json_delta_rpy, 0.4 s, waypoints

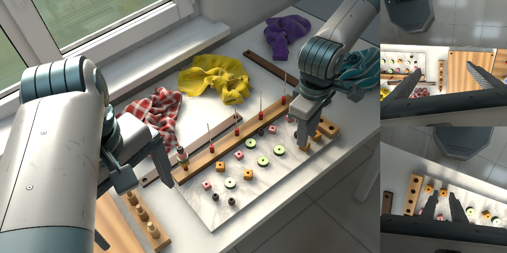R 458 -109 62, 0 0 -100, -2 100 0, 32. L 507 348 301, 0 0 -100, 0 100 0, 128. Camera 219 410 780, 54 -38 -76, -70 -69 -15

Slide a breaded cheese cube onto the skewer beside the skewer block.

{"right": {"position": {"x": 0.5, "y": -0.2, "z": -25.3}, "rotation": {"roll": 0.0, "pitch": 0.1, "yaw": 0.5}}, "left": {"position": {"x": -0.1, "y": 0.0, "z": 0.0}, "rotation": {"roll": -0.1, "pitch": 0.0, "yaw": 0.0}}}
